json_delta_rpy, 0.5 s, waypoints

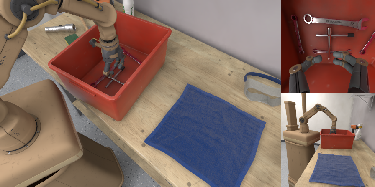R 399 118 944, -1 -1 -100, 84 54 -1, 23, tips 0 -20 108, 10 17 109, -10 17 109. Camera 278 -329 1448, 25 50 -83, 88 -48 -2

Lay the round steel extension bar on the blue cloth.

{"arm": {"position": {"x": -1.0, "y": 3.0, "z": -25.1}, "rotation": {"roll": 0.4, "pitch": -0.3, "yaw": -2.4}, "grip": 0.18, "thumb": {"thumb_x": 0.0, "thumb_y": 2.2, "thumb_z": -0.8}, "index": {"index_x": 0.0, "index_y": -0.5, "index_z": -0.4}, "middle": {"middle_x": 0.0, "middle_y": -0.5, "middle_z": -0.4}}}
